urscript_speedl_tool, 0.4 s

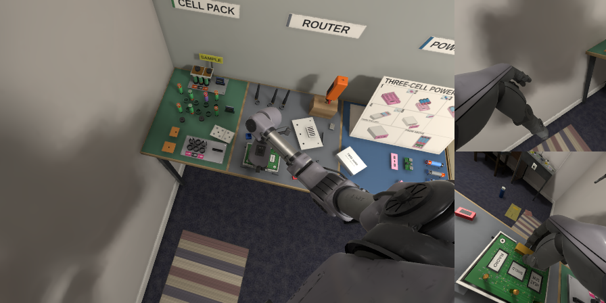R 141 868 282, 3 100 2, -22 3 -98, 10, tips 14 33 124, 21 58 125, 5 58 125, -12 43 55, -28 40 51. L -243 692 -223, 1 96 30, 92 11 -37, 96, tips 15 12 123, 26 -105 124, 5 -106 125, -16 -106 122, -40 -102 103. Base. Camera 909, 0 93 36, 100 0 0

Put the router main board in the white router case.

speedl(in_tool([0.003, 0.002, 0.001, 0.01, -0.03, 0.00]), a=5) # right
rq_move(255) # right
set_thumb([0.000, 0.005, 0.000]) # right
set_index([0.000, -0.004, -0.002]) # right
set_middle([0.000, -0.003, -0.003]) # right
set_ring([0.000, 0.000, 0.000]) # right
set_little([0.000, 0.000, 0.000]) # right
speedl(in_tool([0.000, 0.000, 0.000, 0.00, 0.00, 0.00]), a=5) # left
rq_move(0) # left
set_thumb([0.000, 0.000, 0.000]) # left
set_index([0.000, 0.000, 0.000]) # left
set_middle([0.000, 0.000, 0.000]) # left
set_ring([0.000, 0.000, 0.000]) # left
set_little([0.000, 0.000, 0.000]) # left
set_base([0.000, 0.000, 0.000])
